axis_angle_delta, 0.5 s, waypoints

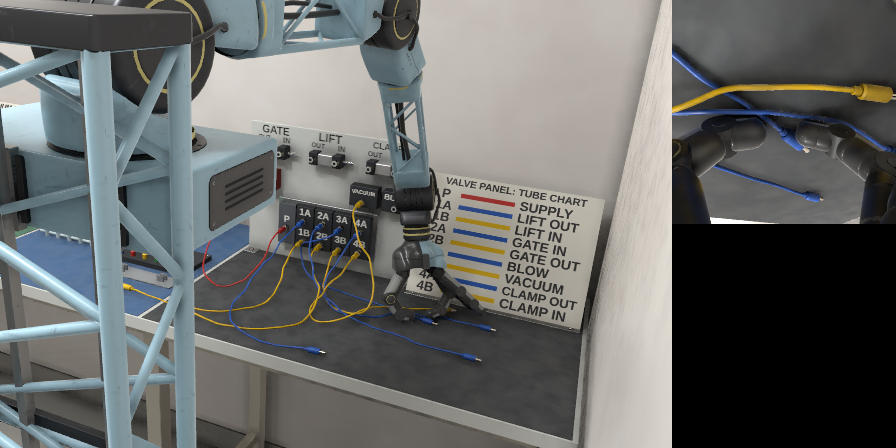R 769 -193 857, -18 -21 -96, 51 -86 9, 24, tips 0 -27 158, 30 124 157, 0 20 160, -30 125 157. Camera -487 -442 1528, 88 33 -34, 37 -93 6

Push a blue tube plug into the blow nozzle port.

position: 0.0 -0.2 -0.2; rotation: -0.91 -0.22 -0.34 0.3; gripper: 0.9; thumb: 0.0 0.7 0.0; index: 0.0 0.0 0.0; middle: 0.0 -0.9 0.0
